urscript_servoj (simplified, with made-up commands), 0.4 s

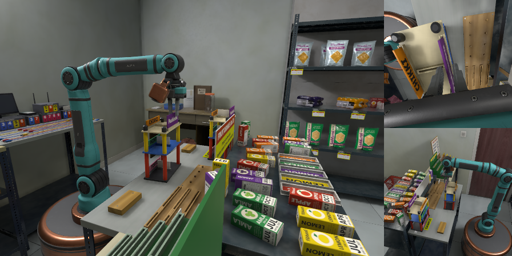R joints -38 -7 95 1 93 88, 467 317 293, -1 1 -100, 77 64 0, 19. Base. Camera 1304 -169 458, -79 56 -24, 57 82 1
servoj([-0.6571, -0.1307, 1.6546, 0.0140, 1.6165, 1.5330])
rq_move(210)
set_base([0.000, 0.000, 0.0000])

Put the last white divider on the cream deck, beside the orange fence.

servoj([-0.6543, -0.1063, 1.5678, -0.0029, 1.6760, 1.5292])
set_base([0.000, 0.000, -0.0002])
